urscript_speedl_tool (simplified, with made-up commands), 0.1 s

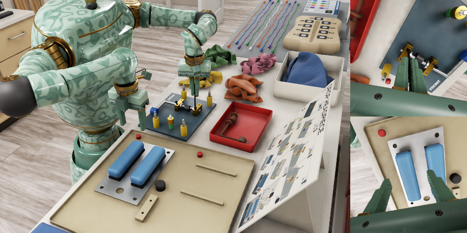R -166 596 826, 1 100 0, 90 0 -44, 64. L 37 620 1043, -1 100 1, -98 -1 19, 4. Base. Camera 737, -3 57 82, 100 6 0

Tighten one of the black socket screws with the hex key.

right: speedl(in_tool([0.000, 0.000, 0.000, 0.00, 0.00, 0.00]), a=5)
right: rq_move(107)
left: speedl(in_tool([0.000, 0.000, 0.000, 0.00, 0.00, 0.00]), a=5)
left: rq_move(255)
set_base([0.000, 0.000, 0.00])
